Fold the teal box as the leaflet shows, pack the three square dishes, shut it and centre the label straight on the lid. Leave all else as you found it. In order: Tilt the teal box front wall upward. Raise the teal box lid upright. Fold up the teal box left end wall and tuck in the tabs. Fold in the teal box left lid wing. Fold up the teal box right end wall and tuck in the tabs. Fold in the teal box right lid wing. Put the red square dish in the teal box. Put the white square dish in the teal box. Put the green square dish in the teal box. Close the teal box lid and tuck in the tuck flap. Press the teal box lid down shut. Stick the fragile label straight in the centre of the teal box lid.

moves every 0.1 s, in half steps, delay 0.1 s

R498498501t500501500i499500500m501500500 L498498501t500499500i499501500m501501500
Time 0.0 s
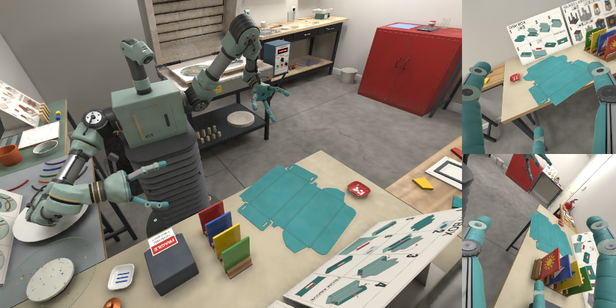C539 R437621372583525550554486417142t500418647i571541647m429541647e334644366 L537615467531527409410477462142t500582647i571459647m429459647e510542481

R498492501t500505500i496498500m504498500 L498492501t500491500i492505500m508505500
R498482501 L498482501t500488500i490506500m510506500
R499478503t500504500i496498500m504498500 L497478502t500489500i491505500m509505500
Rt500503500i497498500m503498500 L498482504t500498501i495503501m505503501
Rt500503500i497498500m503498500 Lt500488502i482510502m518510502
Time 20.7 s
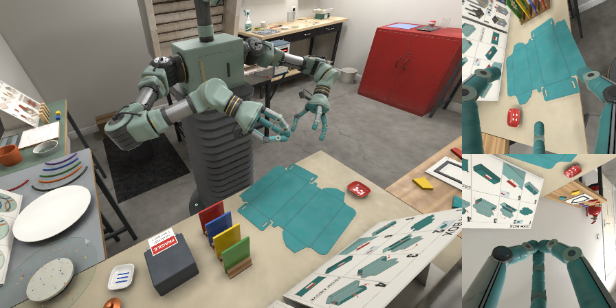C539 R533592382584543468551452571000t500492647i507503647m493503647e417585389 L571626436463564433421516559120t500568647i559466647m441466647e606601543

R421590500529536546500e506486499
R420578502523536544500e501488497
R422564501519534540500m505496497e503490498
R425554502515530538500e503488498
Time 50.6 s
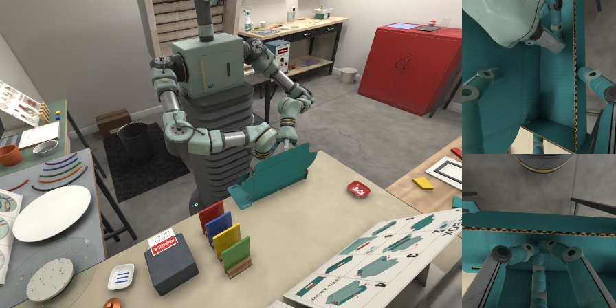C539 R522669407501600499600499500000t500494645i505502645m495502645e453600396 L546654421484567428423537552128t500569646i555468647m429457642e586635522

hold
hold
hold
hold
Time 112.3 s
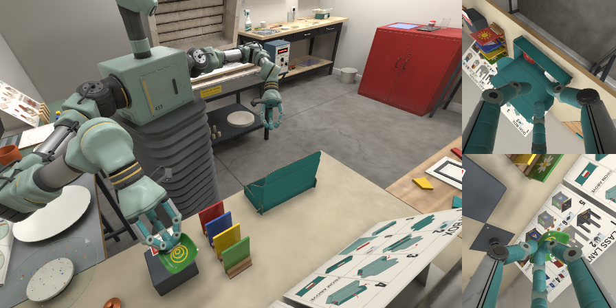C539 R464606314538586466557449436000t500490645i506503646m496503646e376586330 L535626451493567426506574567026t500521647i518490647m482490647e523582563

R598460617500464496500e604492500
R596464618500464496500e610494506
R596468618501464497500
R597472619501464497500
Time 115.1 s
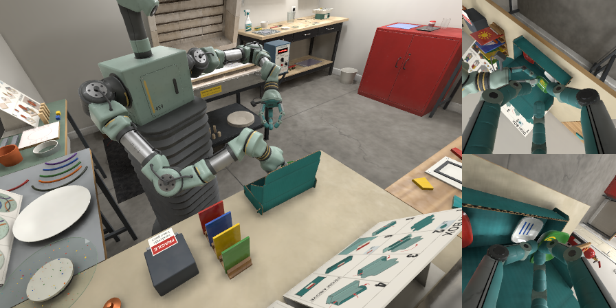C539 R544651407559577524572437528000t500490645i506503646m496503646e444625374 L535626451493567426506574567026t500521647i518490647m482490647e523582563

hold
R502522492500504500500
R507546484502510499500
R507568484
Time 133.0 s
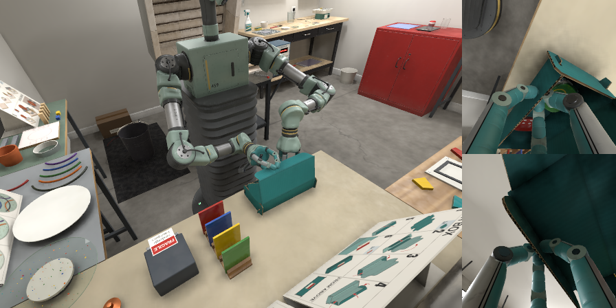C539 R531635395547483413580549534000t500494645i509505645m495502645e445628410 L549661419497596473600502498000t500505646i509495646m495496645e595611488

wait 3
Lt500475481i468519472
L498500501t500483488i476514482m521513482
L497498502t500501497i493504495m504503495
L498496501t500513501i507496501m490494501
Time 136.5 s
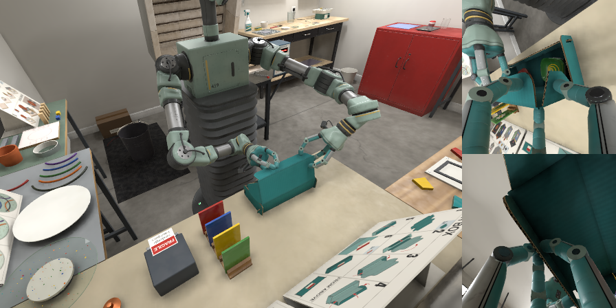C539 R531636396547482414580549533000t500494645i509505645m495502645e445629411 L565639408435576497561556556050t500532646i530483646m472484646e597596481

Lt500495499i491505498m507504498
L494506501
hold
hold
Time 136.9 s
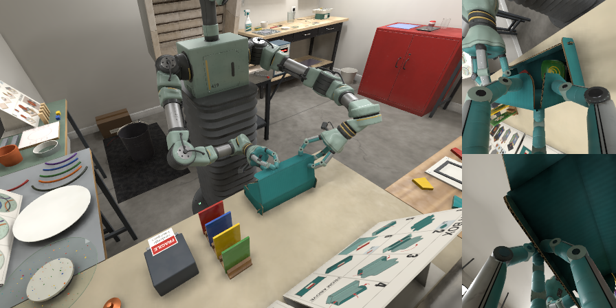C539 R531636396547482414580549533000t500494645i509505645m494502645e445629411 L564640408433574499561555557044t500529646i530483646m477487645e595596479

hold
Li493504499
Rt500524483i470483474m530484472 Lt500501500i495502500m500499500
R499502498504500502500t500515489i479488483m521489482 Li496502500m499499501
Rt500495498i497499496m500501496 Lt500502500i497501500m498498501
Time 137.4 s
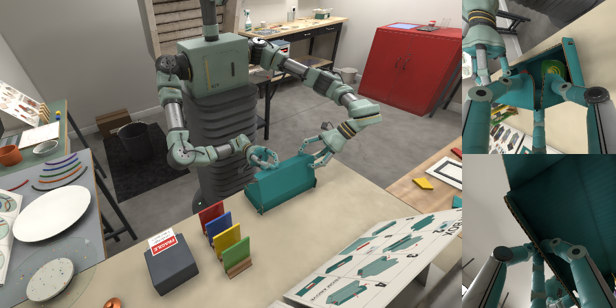C539 R531636396547482414580549533000t500494645i509505645m494502645e445629411 L564640408433574499560555558044t500529646i530483646m477487645e595596479

R499504498506500503500t500482501i512507501m485510501 Lt500501500i496501500
R497502499506502503500t500481502i514509501m484511502 Lt500499500m499500500
Rt500484503i515509502m485511503 Lt500497500i492503499m502502499
R495500503t500494501i507504501m492505501 Lt500496499i491504498m504503498
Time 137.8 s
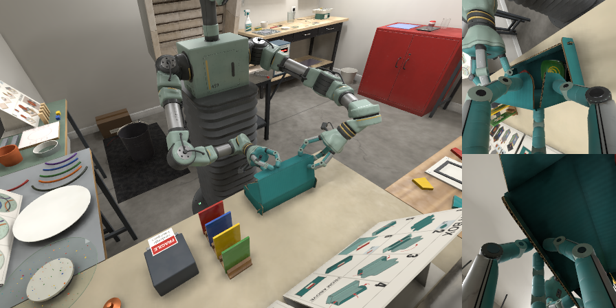C539 R531637395547485413580549535022t500480645i517509645m484508645e445629411 L564641408433574499561555557047t500531646i531483646m476486646e595597479

R488504519504500502500i501501501m497502501
R478512538 Lt500499500i494503499m501500500
R469516555505500504500 Lt500501500i496502499m500499500
R465514560506500503500t500496500i504502500m496502500 Li496501500m499499501
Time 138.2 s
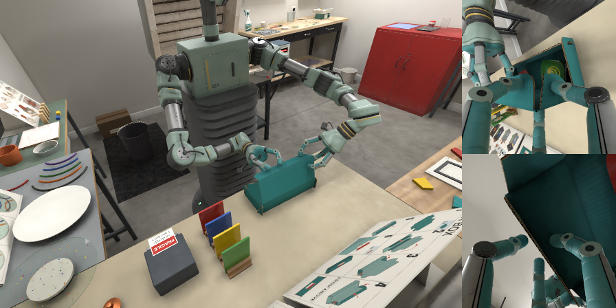C539 R530638397547487413579550535037t500473647i523513647m477513647e444630412 L564641408433575499561555557044t500529646i529483646m477487645e595597479

R472494544520500502500t500495500i505503500m495503500 Lt500501500i497501500m498499500
R482468524533500502500e489504502 Lm499499500
R490448506545500502500m498501500 Lt500499500i496502500m501500500
R493440495549498501500t500499500 Lt500497499i494504499m503502499
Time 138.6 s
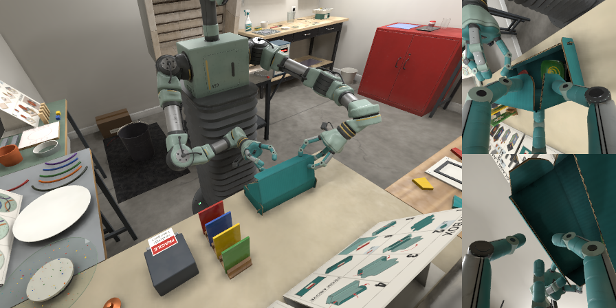C539 R526639404547493412578549538045t500470647i526515647m473515647e441635415 L564641408433575499561555557046t500530646i529483646m476486645e595597479

R492442491552498502500 Li493504499m504502499
R491444489554498501500
R490448487554498501500 Li494504499m502501500
R491452484554498501500e516504507 Lt500499500i495503499m501500500
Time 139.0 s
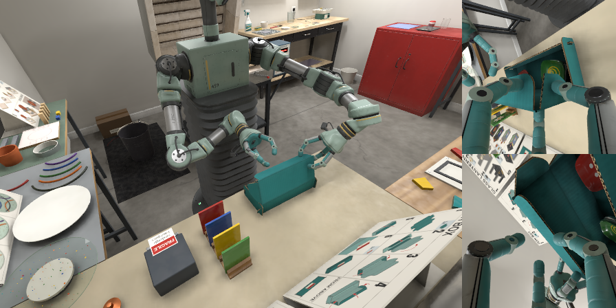C539 R525631404548520414578536551048t500468647i528516647m472516647e441634415 L564641408433575499561555557044t500529645i529483646m477487645e595597479

R489456481552500502500e520504507
R488460479552500502500 Lt500500501i496502500m500499500
R487466478554500501500 Lt500501500i497502500m499499500
R484470477554498501500 Lt500501500i498501500
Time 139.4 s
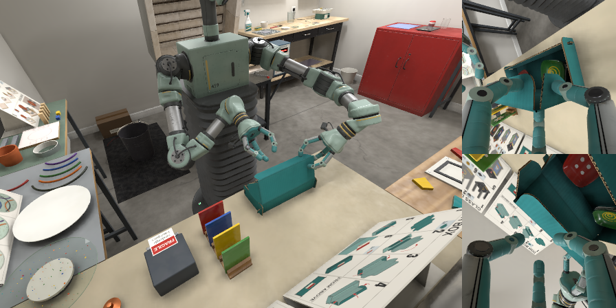C539 R523625401547544423577521560048t500468647i528516647m472516647e444636417 L564641408433575499561555557044t500530646i529483646m477486645e595597479

R485474474554498501500e529488495 Lt500501500m498499500
R484478472552498502500e505454458 Lm499500500
R483482471552498502500e476422426 Lt500498499i495503499m502502499
R482486469552500502500e451402411 Lt500496499i493505499m505503499
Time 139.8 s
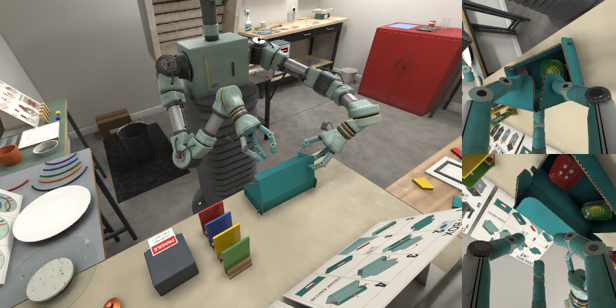C539 R522622397548564439577504564048t500468647i528516647m472516647e448635417 L564641408433575499561555557047t500531646i529483646m475485645e595597479

R479490468555500503500e443406422
R480494470557500502500e452428445
R480498470557498502500 Lt500498500
R482502469556498500500 Lt500499500i495502499m501500500
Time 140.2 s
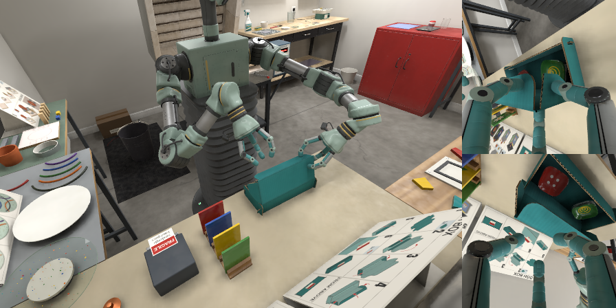C539 R519621393546579460577487563048t500468647i528516647m472516647e441621405 L564641408433575499561555558043t500529645i529484646m477487645e595597479

R484506468554498501500 Lt500501500i497501499m499499500
R484512468554500501500 Li498501500m499498501
R484516468554500501500 Lt500502500m499498500
R484520468554500501500e498494497 Li498501500
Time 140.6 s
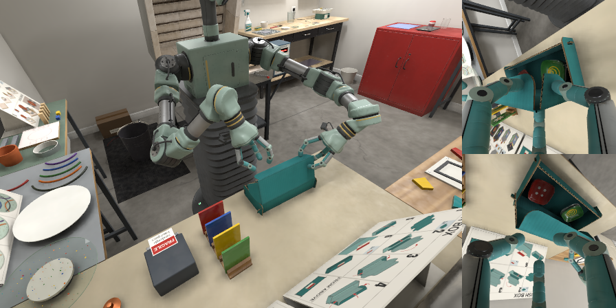C539 R517622388546588485576470557048t500468647i528516647m472516647e436616401 L564641408433575499561555557045t500530646i529483646m476487645e595597479

R485524470554498501500 Lt500500501i497502500m500501500
R486528471552498502500 Lt500497500i494504499m503502499
R487534473552498502500 Lt500496499i493504499m504503499
R485536474552500502500
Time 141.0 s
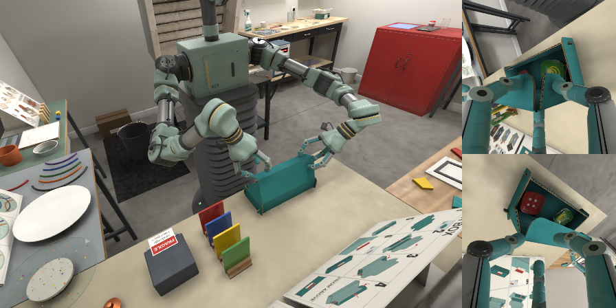C539 R515626384545589511577456547048t500468647i528516647m472516647e435615401 L564641408433575499561555558045t500530646i529483646m476486645e595597479

R486540476552500502500 Lt500499499i495503499m502501499
R488540479549500501500 Li496502499m500499500
R492532486537500500500 Lt500501501i498501500m499499501
Lm498499501
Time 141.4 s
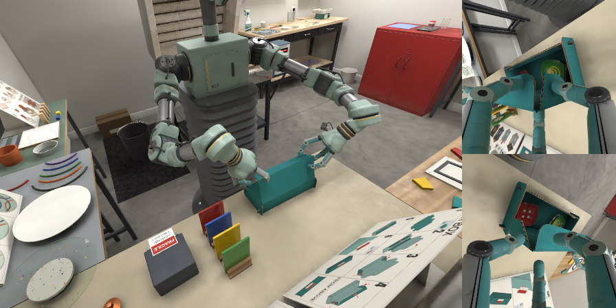C539 R513632381544583535577445533048t500468647i528516647m472516647e437613400 L564641408433575499561555557044t500529645i529484646m477487645e595597479

R496506498 Lm499500500
hold
Lt500501500i498501500
Li499501501m499499501
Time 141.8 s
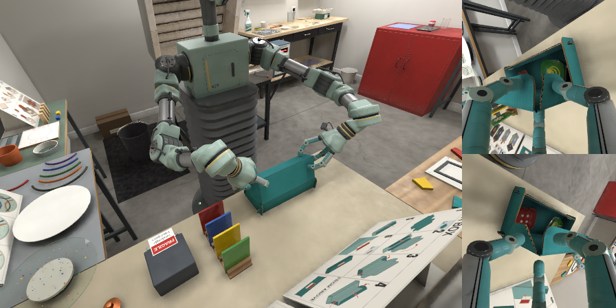C539 R512635380544579543577442528048t500468647i528516647m472516647e438613400 L564641408433575499561555558046t500530646i529483646m475486646e596597479

hold
hold
L497502502i498501500
hold
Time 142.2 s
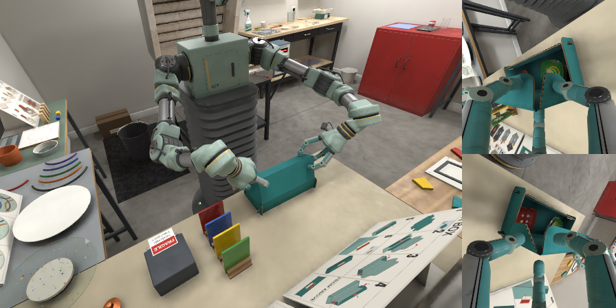C539 R512635380544579543577442528048t500468647i528516647m472516647e438613400 L564641408433575499561555558048t500531646i530483647m474485646e596597479

R499498503501500502500
R506506506504500502500 Li499501500
R515514510505500504500
R521520513507500505500 Li498501500
R523522516507500505500e540508509 Lt500499500
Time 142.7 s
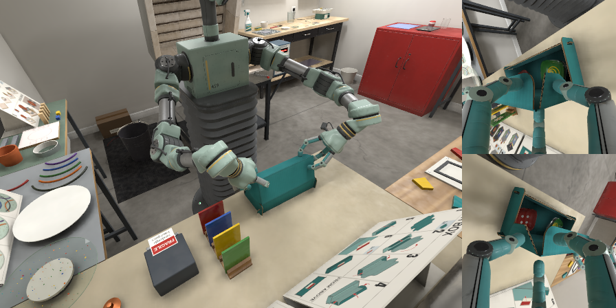C539 R513635380543579543577443527048t500468647i528516647m472516647e439613400 L564641408433575499561555558048t500531646i530483646m474485647e596597479

R516522516509500504500 L494504506498500497500i497502499m501501499
R509520516510500506500 L491504508495500496500
R504520514510500506500 L490506510492500493500i497502500
R499518514 L488506511489500493500i496502500m501500500
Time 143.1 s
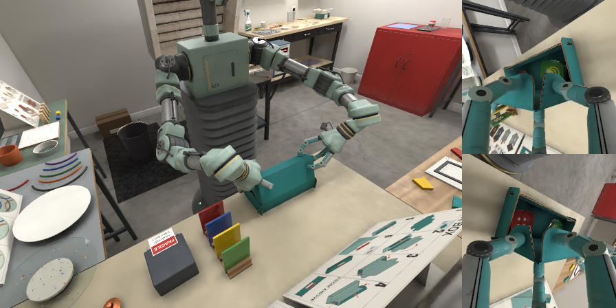C539 R516639382541578547579444525048t500468647i528516647m472516647e443614401 L564641408434575499561555557047t500531646i530483646m475486646e596597480

R496516521494500497500 L486508515480498489500t500498499
R493516527480500489500i499500500 L483510522472498484500
R490514531468500481500 L481512527464498482500t500499500i497500500
R486514531464500477500 L480512530459500482500i498499500
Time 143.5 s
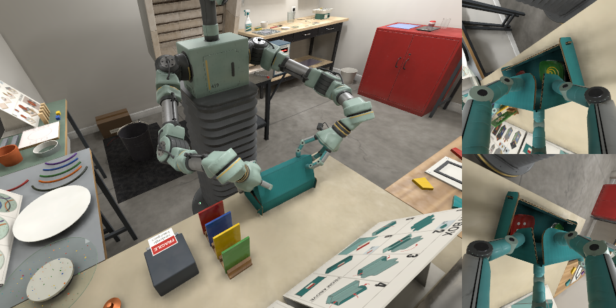C539 R516642384540578548579444524048t500468647i529516647m472516647e442617402 L563642409437577494563556554045t500530646i529485646m475486646e599600485

R485516530464500474500i498500500 L480516530458500483500t500501500i499498501m499500500
R484518528466500473500e469582558 L482518529457500486500
R485522525467500471500 L485522525456500488500i500499501
R484522521469500470500t500501500 L489522525457500490500t500499500m502500500
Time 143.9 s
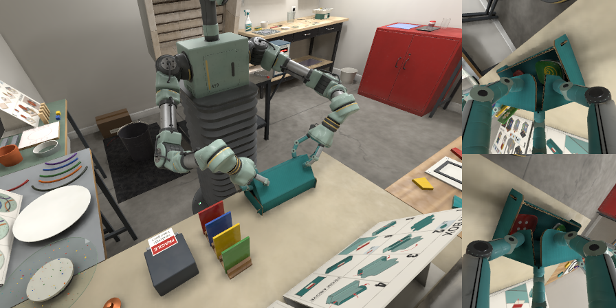C539 R514645389551580532572440536049t500467647i528516647m472516647e434628409 L560645413445580475569560541047t500531646i529484646m473486646e603606497

R479522512474500471500 L498522524461502493500t500496499i496502499m505502498
R475520505478500474500m501500499 L505520525465502495500t500495499i494503498m507503498
R475520501481500476500 L510520522468502497500t500496499
R478520501483500475500t500501500i498498499 L510520517468500500500t500499500i496504499m504502499
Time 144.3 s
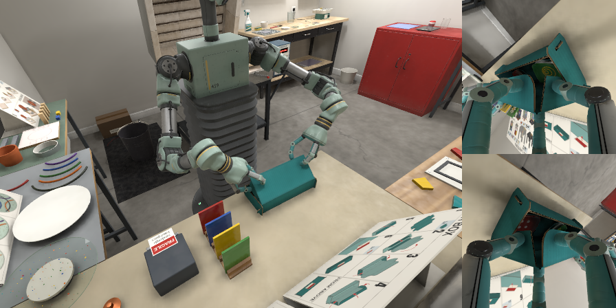C539 R512648391563575521562436545049t500468647i528518647m472516647e430640419 L560648416448575459572564527046t500529646i528482646m474485646e604613509

R490520506489506469500i498497499e507558577 L503522512467494507500t500501500i499503499m502502499
R498520508493514467500 L498522508468486512500t500502501i500503500
R505516509494522478500m501499500 L495518503478478506500i500502500m500501500
R507510505493526495500t500499500i498497499 L493510500491472496500t500502501
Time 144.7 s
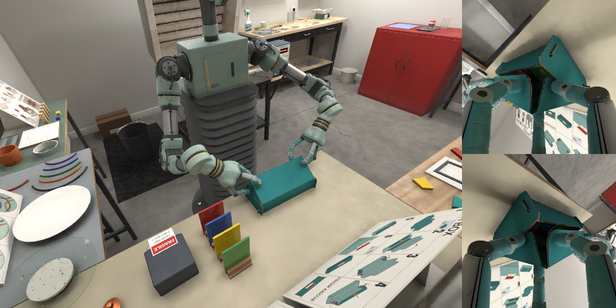C539 R510651391574566515553430549048t500469647i528517647m472516646e430648430 L560651418447566447569570517046t500529645i529482646m475485646e603620518

R512508505494528510500 L490508494506472490500t500504501
R515506503499530519500 L491508492516470488500t500505501i499501500
R516506500504530523500i498499500 L491508489522470490500i499500500
R516504500506528522500t500497501e524494490 L493506488523472491500t500506502m499500500
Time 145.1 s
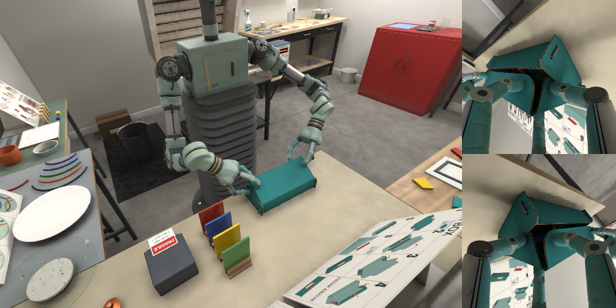C539 R510652391575566501559432544046t500470646i528514646m472516646e431652436 L560652417457566438569568526044t500526645i529484646m474485646e602622521

R513504499505520516500e523496491 L494506490516480495500
R510504501503512510500i497501501e518498499 L496506493510488497500
Rt500496502i497502501m500499501 Li497499500m502501499
Li496499500m504502499
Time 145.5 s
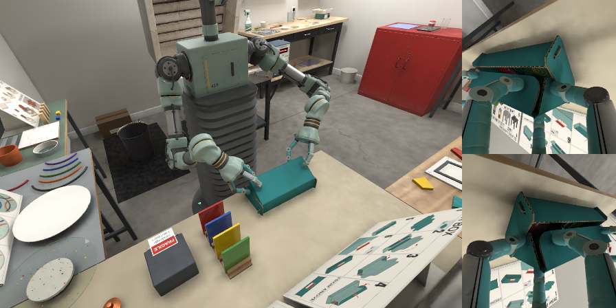C539 R512652390568573494570438535047t500469646i529514646m472516646e434651435 L560652416467573441567562540045t500526644i530484646m473485646e602621516

Ri496503500 Lt500505502
hold
R505504501501502497500 L496506498498498501500m501501500
R503504505494506485500t500495502i497503500 L496504500491492501500i497499500m501500500
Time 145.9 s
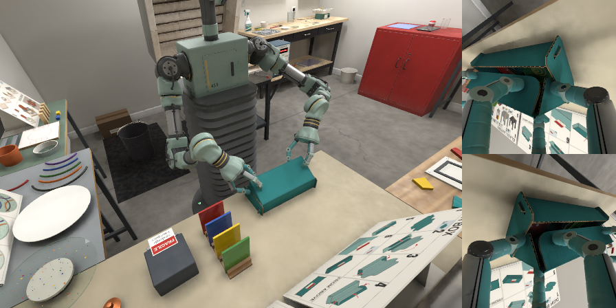C539 R512652390567574493571439534047t500469646i528515647m472516647e434651435 L560652416468574441567562541044t500526644i529484646m474485646e602621516

R501504506490514478500t500495501m501499499 L496504500488488500500t500506502
R504506502496520489500 L498506497498482501500i498499500m500501500
R509504499505524504500 L499506494510480501500m500501500
R510504497510518510500 L498506492513482502500i499500500
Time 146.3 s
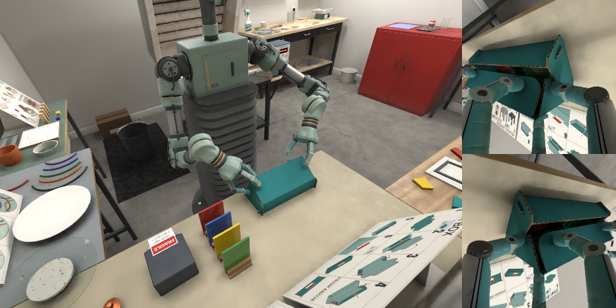C539 R511652390571569487569435533048t500468646i527516647m472516647e434655441 L560652416471572437565563542045t500526644i529484646m474484646e601622518

Ri497501499 Lt500505502
Ri497501499m501498500
Li498500500
R505504501t500496502
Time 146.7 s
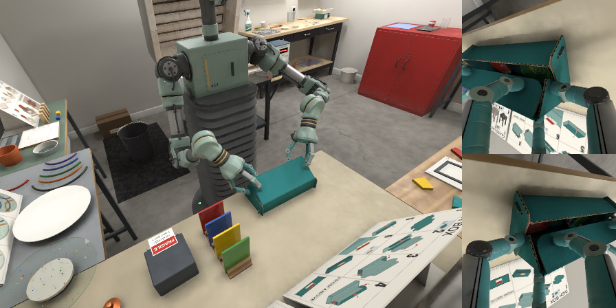C539 R512652390567572484574437525048t500468646i528517647m472517646e436654439 L560652415475575439562561549045t500527644i530484646m474484646e601622515

Rm500498500
R505504501503504501500 L499506498503498501500i498499500
R506504499506514506500t500500501e521500500 L499506494508488502500
R508502498510522510500t500501500 L500506493514480504500
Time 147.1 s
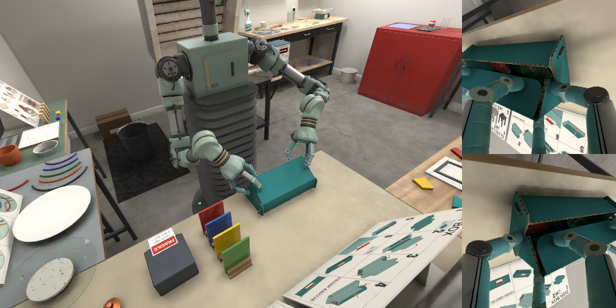C539 R512652390567573484574437524051t500464648i528516646m472517647e436654440 L560652415476575439562561550045t500526644i530484646m474484646e601622515

R509502495510520510500t500502499 L500506493514480504500t500506502
Rt500503499m501497500 Lm499500500
Rt500504498i497500500 Li499499500
hold
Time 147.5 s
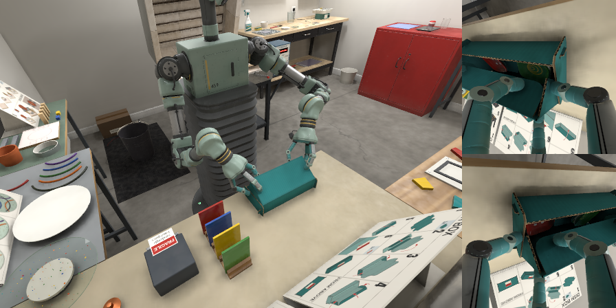C539 R513653389562576481579440515051t500464648i528516646m472517647e439653439 L561652415480579442556558559045t500526644i530484646m473484646e601621511

Rt500505498i497500500 Lm500501500
Rt500504499i497499500m502497499 Li498499500
R504500502502502499500t500507498i494497498m506495498 L499504498501496502500t500505502i497499500m501501500
R502500503499508498500t500510497i489494496m510493496 L500504496506484503500
R501500502499514498500t500511497i487494496m512492496 L500506493512476505500t500506502
R504500500504520502500t500511497m512491496 L500504493512476505500
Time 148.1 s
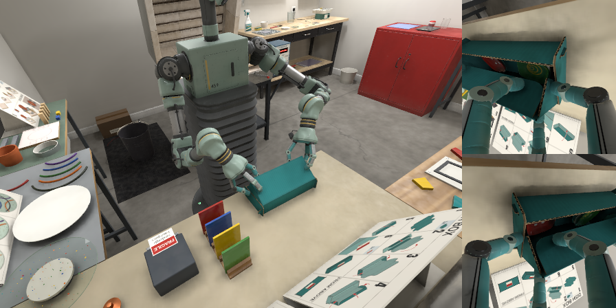C539 R513653389562576481579440514049t500466647i528515646m473517646e439653439 L561652415480579442555558560045t500526644i530484646m473484646e601621511

R506498499510522506500i493499498m510490496 L499504494i498499500
R506498499t500508498i498502500m506490497
Rt500506499i501504501m502490499 Li499499500
Rt500504499i503506501m499491499 Lm499500500
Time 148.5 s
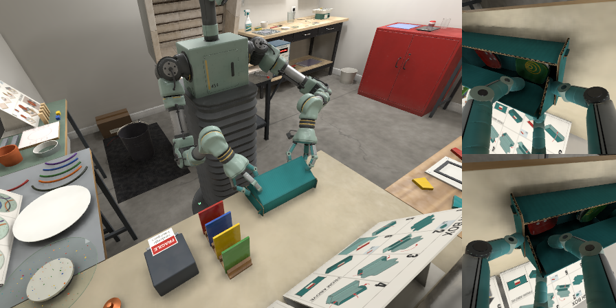C539 R513653388558578476581441505042t500467646i522511645m477519645e441653440 L561653414485582445547555569044t500526644i530485646m474484646e600620508

R504500502503504501500t500504499m498493500
Rt500503499i503505501m498494500 Li499498500
Ri501504501 Li498498500
Rt500506498i497503500m501491499 Lt500505502i497499500m501501500
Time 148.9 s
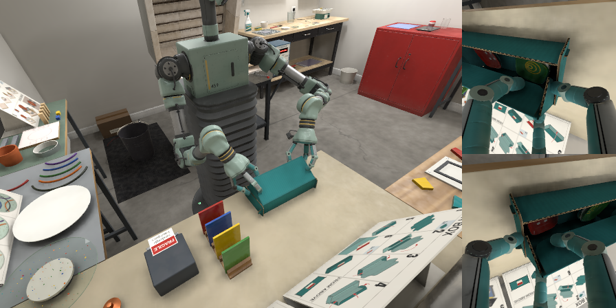C539 R513653388557578476581442503046t500466647i526513645m475518646e442653439 L561653414485582445547555569045t500526644i530485646m473484646e600620507

Rt500509498i493501499m504489498 Lt500504502i496500500m502502500
R502500503502498499500i491501498m505488497 L497504499497502499500t500503502i495500500m503502500
R502500503501488497500t500509497e498498497 L495504503492516498500e496514514
R500500507496476498500t500508498i494502499m503488498 L494504506488530495500i497499500
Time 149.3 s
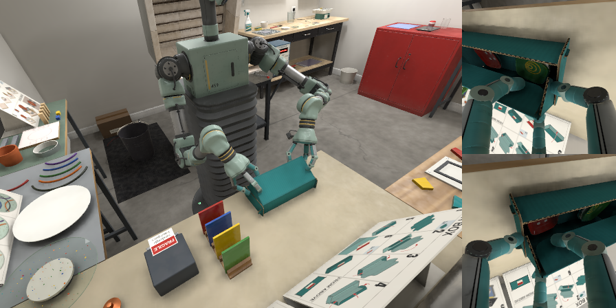C539 R513653388557578475581442503046t500466647i525513645m475518646e442653439 L561653414485582445547555569044t500526645i529486646m474485646e600620507

R501500509491468501500t500507498i496502499m503490498 L492506509487538489500
R501502513487464505500i497503500m503491499 L491506508488538484500i499500500m502500500
R504502511490470515500t500506499m504493499 L490504506498530480500t500506502i499500500m503499499
R508504509494476526500m506495499e512474461 L489504502508520482500
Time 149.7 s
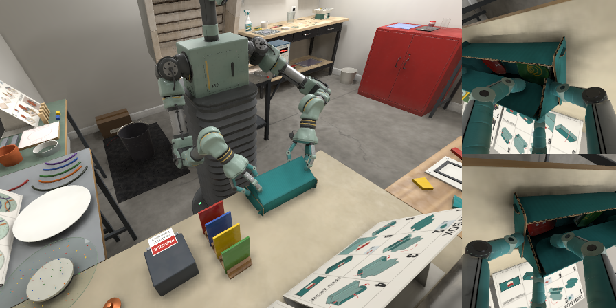C539 R513653389560578480580443517046t500467646i524514645m471515646e440653438 L560653414479580443559557557042t500525645i527485646m472485647e600621511

R509504508497482534500t500505499i499502500m507497498 L490504499517512481500
R509506508496486537500t500503499i501501500m508500499 L490506499519510482500
R509508508496488537500t500500499m507502500 L489506497522510478500i500499500m502500500
R509508508496488537500t500499500i502499500m506503500 L489506497523510473500
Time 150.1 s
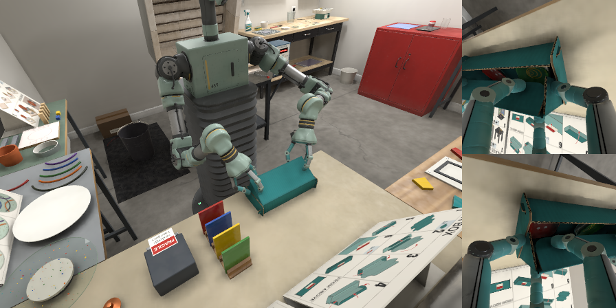C539 R513653389552583482584453527044t500470646i523515646m469512646e441649432 L560653414482584448569548554043t500527645i527485646m473485646e601618506

R507504508497482539500t500498500i501500500m505503500e505444430 L487506498526508469500i501500500
R501502506500478539500t500501500i499500500m508501499e495430415 L487504498528510468500
R498500504501482530500t500503499i495499499m511499498 L487502498529516470500i499499500
R497500502503486521500m512499498e493452448 L491498501531524473500
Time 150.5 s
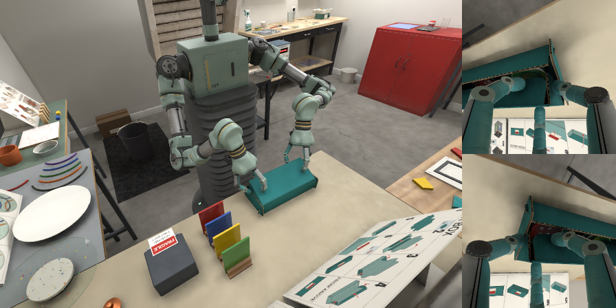C539 R514654390535592483589473536048t500469646i527513646m468513646e442642423 L559654414494592461578529555047t500530646i529486647m471485647e599613496

R498500501504480519500e493450453 L498496504529530483500
R500498500506470522500t500497501i501503500m505502500e496436445 L503496505528534493500
R502498499509464527500t500496502 L506500506529530502500
R502498499513464530500i499503500e517422442 L503502505532524503500
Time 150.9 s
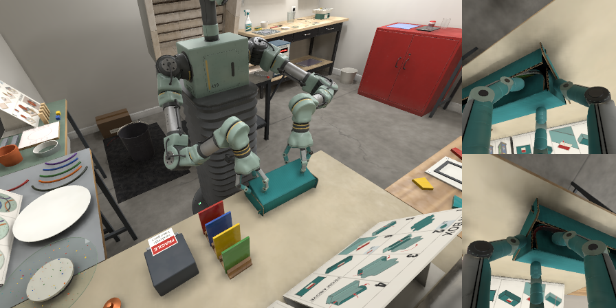C539 R514654390526596486588482545047t500471645i529515647m468512646e440634414 L559653415500597474587512548051t500532647i530484647m469486647e597607487

R502502503518474536500m506503501 L500506504538514501500t500498499i496501499m507499499
R501504506521486541500i495501500m507504501e540402442 L496508505543508498500t500501500m505498500
R501506509524496546500i494499499 L494508506546502496500t500501500
R498506508523502547500i492499498m509507500 L492508507544500495500i492502498m507498499
